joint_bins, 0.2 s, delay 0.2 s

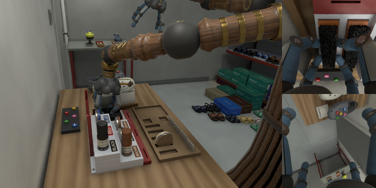R joints 83 90 -71 127 79 -96 83, 591 -475 414, 37 -17 -91, 67 -63 39, 195, tips 0 -110 179, 109 0 179, 0 109 179, -109 0 179. L joints -2 78 -101 55 79 -72 31, 791 -125 42, 11 3 -99, -86 50 -8, 51, tips 0 36 178, 36 -3 177, 3 -35 177, -33 3 177. Torso joints 368. Camera 646 774 531, -3 -91 -40, -100 2 3

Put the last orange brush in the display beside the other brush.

128 128 128 128 128 128 128 255 128 128 128 128 128 128 128 128 128 128 128 128 128 128 128 128 128 128 128 72 128 129 128 129 128 128 128 127 128 126 128 128 128
